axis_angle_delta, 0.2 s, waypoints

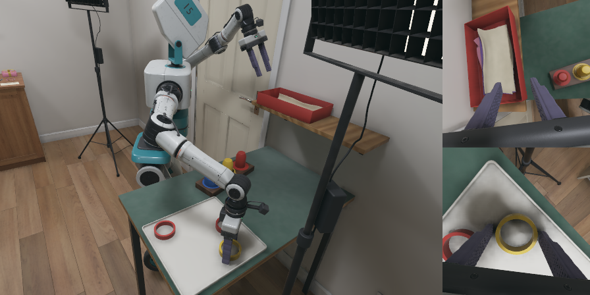R 274 -711 20, 0 0 -100, -41 -91 0, 90. L 477 -128 490, 44 -19 -88, -80 -54 -28, 55. Base. Camera 120 -1281 723, 14 87 -48, 99 -12 8

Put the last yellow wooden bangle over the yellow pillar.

right position: 0.0 0.0 0.0; rotation: -0.01 -1.00 0.01 0.5; gripper: 8.1
base: 0.0 0.0 0.0
